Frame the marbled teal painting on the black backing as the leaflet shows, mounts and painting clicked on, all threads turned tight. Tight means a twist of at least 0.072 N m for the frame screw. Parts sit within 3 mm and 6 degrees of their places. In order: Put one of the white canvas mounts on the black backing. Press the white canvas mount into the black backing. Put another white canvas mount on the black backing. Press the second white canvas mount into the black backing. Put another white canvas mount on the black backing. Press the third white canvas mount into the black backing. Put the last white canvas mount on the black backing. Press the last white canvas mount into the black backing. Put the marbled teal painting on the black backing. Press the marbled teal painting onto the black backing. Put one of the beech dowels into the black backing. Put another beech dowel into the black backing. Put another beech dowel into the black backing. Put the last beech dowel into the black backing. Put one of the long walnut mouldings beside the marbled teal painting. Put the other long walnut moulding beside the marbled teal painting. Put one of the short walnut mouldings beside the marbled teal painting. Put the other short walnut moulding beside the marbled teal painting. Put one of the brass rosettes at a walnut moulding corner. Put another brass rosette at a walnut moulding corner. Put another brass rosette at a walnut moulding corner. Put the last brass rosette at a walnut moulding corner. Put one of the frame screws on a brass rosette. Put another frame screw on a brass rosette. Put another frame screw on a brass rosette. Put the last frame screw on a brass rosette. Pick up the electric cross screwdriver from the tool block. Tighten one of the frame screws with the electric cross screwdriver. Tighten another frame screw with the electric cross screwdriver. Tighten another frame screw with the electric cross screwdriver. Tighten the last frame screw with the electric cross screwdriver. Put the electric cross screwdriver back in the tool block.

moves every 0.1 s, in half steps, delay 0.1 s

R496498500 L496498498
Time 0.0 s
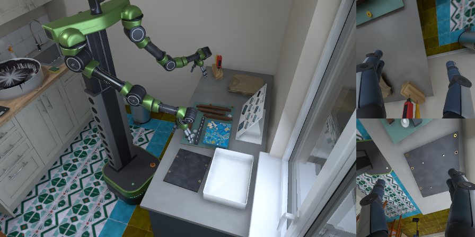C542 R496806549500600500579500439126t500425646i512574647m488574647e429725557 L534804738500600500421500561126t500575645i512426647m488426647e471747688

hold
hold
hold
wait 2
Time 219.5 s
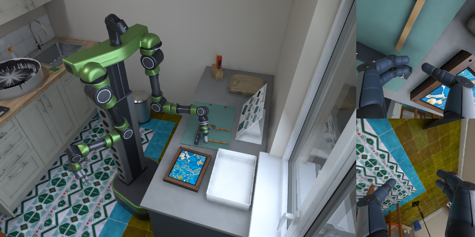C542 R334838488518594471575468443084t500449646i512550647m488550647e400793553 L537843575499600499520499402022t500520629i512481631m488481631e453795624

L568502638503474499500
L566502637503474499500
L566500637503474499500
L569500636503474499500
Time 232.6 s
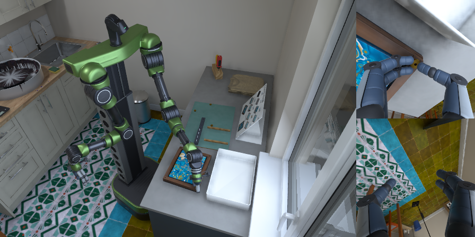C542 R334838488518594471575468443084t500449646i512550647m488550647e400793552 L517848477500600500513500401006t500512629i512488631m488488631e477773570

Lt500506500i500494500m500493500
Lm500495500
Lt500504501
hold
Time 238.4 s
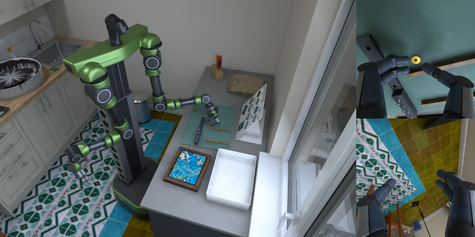C542 R334838488518594471575468443084t500449646i512550647m488550647e400793553 L555851623500600500579501439021t500520629i512481631m488481631e455795625

L498520499
hold
hold
L497500501498500499500
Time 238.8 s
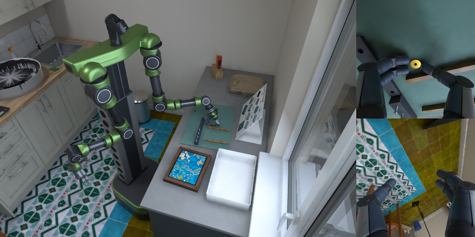C542 R334838488517594471575468443084t500449646i512550647m488550647e400793553 L555854623500600500579500439021t500520629i512481631m488481631e455795625

hold
hold
hold
Lt500496500i500505500m500505500
Lt500495500
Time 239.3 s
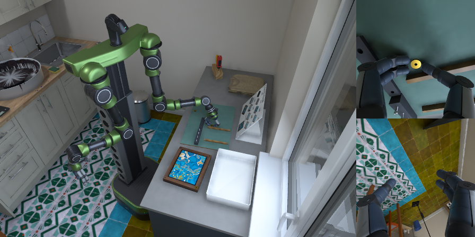C542 R334838488517594471575468443084t500449646i512550647m488550647e400793553 L555854623500600500579500439021t500520629i512481631m488481631e455795625

Lt500495500i500505500m500506500
Lt500495500i500506499m500506499
Lt500495500i500505500m500506500
Lt500497500i500501500m500505500
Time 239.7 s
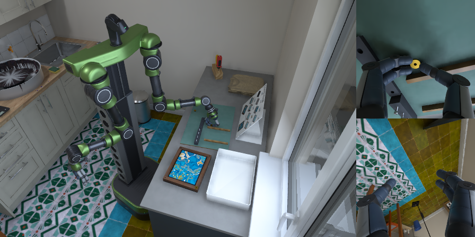C542 R334838488517594471575468443084t500449646i512550647m488550647e400793553 L555854623500600500579500439009t500514630i512487631m488488631e455795625

Lt500499499i500501499m500501499
Lt500497497i500503497m500502497
L500500500t500498498i500503498
L500490500i500502499
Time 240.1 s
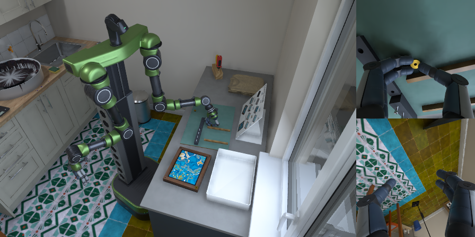C542 R334838488518594471575468443084t500449646i512550647m488550647e400793553 L555854623500600500579500439007t500512628i512488631m488489631e455795625

L500480500m500501499
L500468500m500501500
L499462502
L497468501
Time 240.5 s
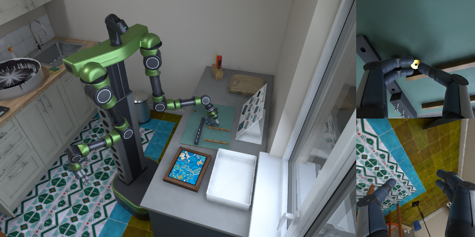C542 R335838488517594471575468443084t500449646i512550647m488550647e400793553 L555852623500600500579500439006t500512628i512488630m488489630e455795625

Lt500498499
Li500502499
hold
hold
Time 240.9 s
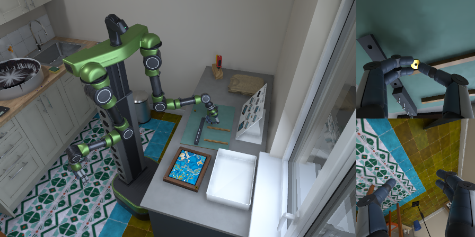C542 R334838488518594471575468443084t500449646i512550647m488550647e400793553 L555848623500600500579500439006t500512628i512488630m488489630e455795625

L488478483500512500500m500502499
L473458463500524500500
L451450430500532500500
L432454404500536500500
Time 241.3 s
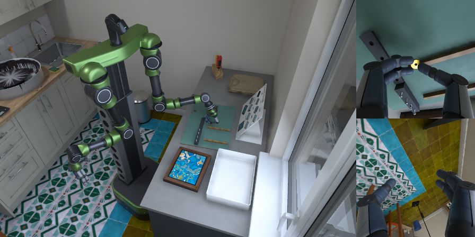C542 R335838488517594470575468443084t500449646i512550647m488550647e400793553 L552844618500600500573500432006t500512628i512488630m488489630e453795625

L419466387500534500500t500497499
L413474380500532500500
L410482376500530500500
L411486374500530500500
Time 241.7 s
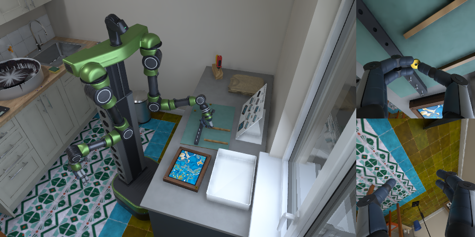C542 R334838488517594471575468443084t500449646i512550647m488550647e400793553 L539839600501600501560500420006t500512629i512488630m488489630e444795626

L411490374499528502500
L411492374497528501500
L410494376497528501500
L411494374497528501500
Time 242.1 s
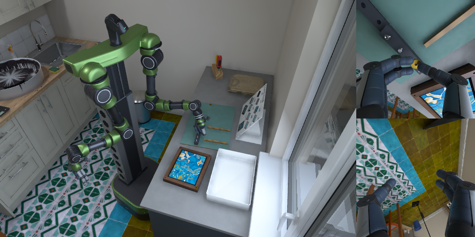C542 R334838488517594471575468443084t500449646i512550647m488550647e400793553 L527838583500600501549501413006t500512629i512488630m488489630e440795629

L411494374497530501500
L411492374497530501500
L409492373497530501500
L409492373499530502500
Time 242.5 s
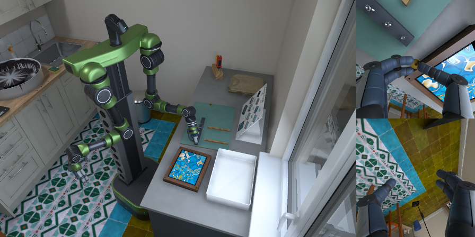C542 R334838488518594471575468443084t500449646i512550647m488550647e400793553 L513837564501600501534501406006t500512629i512488630m488489630e440795633

L410492372499530502500
L412492372499530502500
L412492372497528501500
L410492372497528501500
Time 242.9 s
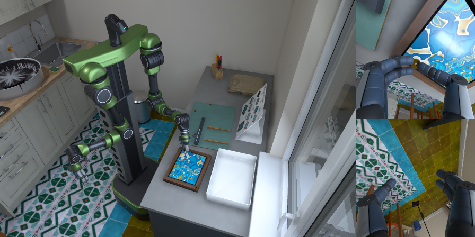C542 R334838488517594471575468443084t500449646i512550647m488550647e400793553 L498836542501600501517501401006t500512629i512488630m488489630e448795629

L410492372497528501500
L410492372499530502500
L412494372499530502500
L411498374499530502500
